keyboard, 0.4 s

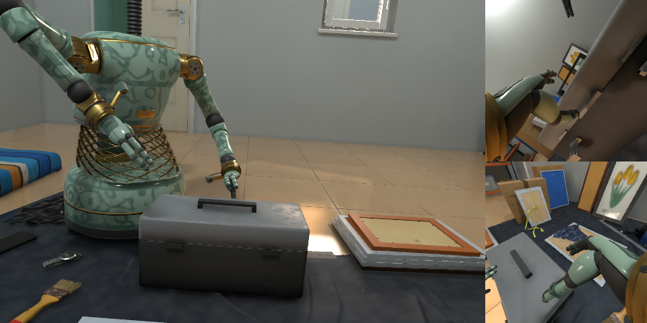R -215 187 750, 59 72 37, 39 16 -91, 81, tips 13 -10 103, 18 89 104, 3 90 105. L -4 355 924, 25 73 -63, 3 64 76, 81, tips 14 -22 104, 23 -120 81, 3 -123 91. Camera 520, 2 25 97, 100 -6 0

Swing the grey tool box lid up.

L> a5 f26 s15 k6 q1
